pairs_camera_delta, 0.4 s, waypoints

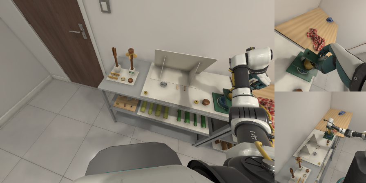R 647 -31 626, 0 58 82, 96 22 -15, 28, tips 15 25 124, 23 68 126, 6 68 125, -10 43 56, -22 42 51. Base. Camera 705, 0 -61 -80

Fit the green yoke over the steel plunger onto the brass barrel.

position x=+0 y=+3 z=+4 rotation rx=+0.1 ry=+0.1 rz=+0.1 grip=-15 thumb thumb_x=+4 thumb_y=+33 thumb_z=-13 index index_x=-2 index_y=-19 index_z=-6 middle middle_x=+0 middle_y=-17 middle_z=-7 ring ring_x=+0 ring_y=+0 ring_z=+0 little little_x=+1 little_y=+0 little_z=+0 | base forward=+0 left=+0 turn_left=+0.0
